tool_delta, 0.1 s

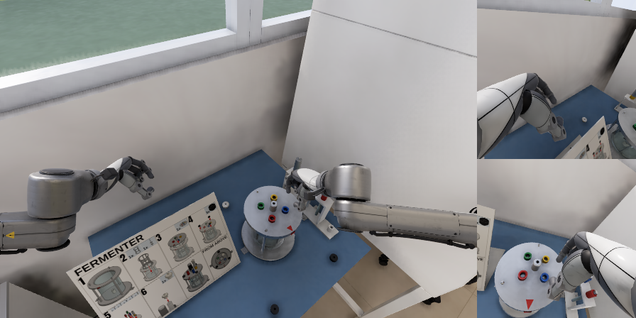R 166 594 403, -19 98 -5, -25 0 97, 21, tips 15 25 124, 17 78 126, 7 47 83, -11 43 71. L -237 498 386, 55 82 16, 27 0 -96, 18, tips 16 -27 122, 18 -75 123, 7 -47 80, -11 -43 71. Base. Head -4 46. Camera 1621, 0 72 69, 100 0 0

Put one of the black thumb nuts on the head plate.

R500500500500500500551t494469510i507532509m499538550r500501499 L500500500500500500499t500500500i500500500m500500500r500499500 B500500500 E500500
